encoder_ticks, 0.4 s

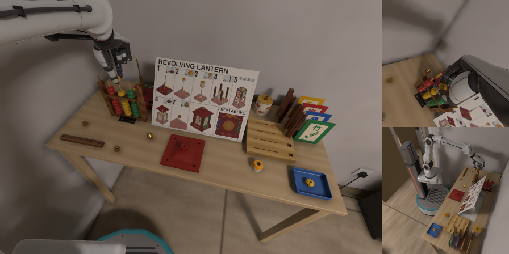R joints 6 11 92 3 50 -41, 699 0 231, 1 -1 -100, 97 24 0, 18, tips 21 45 176, 34 85 178, 8 84 177, -15 61 79, -31 60 72. Torso joints 373. Camera 107 -293 622, 66 -1 -75, 2 -100 3
2111,2171,3093,2087,2613,1581,18,21,45,176,34,85,178,8,84,177,-15,61,79,-31,60,72,373

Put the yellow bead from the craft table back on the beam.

2112,2173,3098,2092,2606,1579,4,22,62,171,32,76,175,8,78,174,-15,61,79,-31,60,72,373
